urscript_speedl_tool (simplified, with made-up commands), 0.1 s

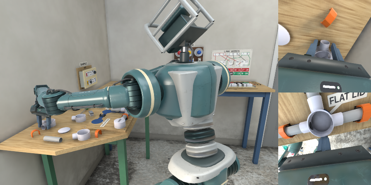R -38 397 1014, 0 100 0, 20 0 98, 0. L -549 407 845, -14 99 3, -97 -14 21, 45. Base. Camera 1277, -1 26 96, 100 4 0

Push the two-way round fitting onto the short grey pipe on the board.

right: speedl(in_tool([0.000, 0.000, 0.000, 0.00, 0.00, 0.00]), a=5)
right: rq_move(255)
left: speedl(in_tool([0.000, 0.000, 0.000, 0.00, 0.00, 0.00]), a=5)
left: rq_move(151)
set_base([0.000, 0.000, 0.00])
